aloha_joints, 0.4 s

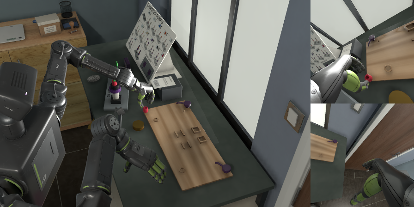R joints 107 19 -76 111 -106 103 -93, 426 -2 281, 0 0 -100, 100 0 0, 96, tips 15 -12 123, 21 106 124, 4 106 125, -13 107 122, -28 104 102. L joints 68 107 -85 116 51 -59 76, 330 577 63, 0 0 -100, -64 -77 0, 32, tips 15 -23 124, 21 -70 126, 4 -71 126, -13 -71 122, -28 -73 110. Torso joints 417. Base. Camera 565 -705 1183, -11 75 -65, 99 15 0
[1.188, 1.868, -1.477, 2.022, 0.893, -1.026, 1.321, 0.34, 0.015, -0.023, 0.124, 0.021, -0.070, 0.126, 0.004, -0.071, 0.126, -0.013, -0.071, 0.122, -0.028, -0.073, 0.110, 1.865, 0.333, -1.326, 1.930, -1.843, 1.797, -1.616, 1.00, 0.015, -0.012, 0.123, 0.021, 0.106, 0.124, 0.004, 0.106, 0.125, -0.013, 0.107, 0.122, -0.028, 0.104, 0.102, 0.417, 0.000, 0.000, 0.000]

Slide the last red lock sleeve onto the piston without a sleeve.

[1.166, 1.849, -1.522, 2.004, 0.843, -0.981, 1.370, 0.34, 0.015, -0.023, 0.124, 0.021, -0.070, 0.125, 0.004, -0.071, 0.126, -0.013, -0.071, 0.122, -0.028, -0.073, 0.110, 1.865, 0.332, -1.327, 1.929, -1.844, 1.797, -1.617, 1.00, 0.015, -0.012, 0.123, 0.021, 0.106, 0.124, 0.004, 0.106, 0.125, -0.013, 0.107, 0.122, -0.028, 0.104, 0.102, 0.417, 0.000, 0.000, 0.000]
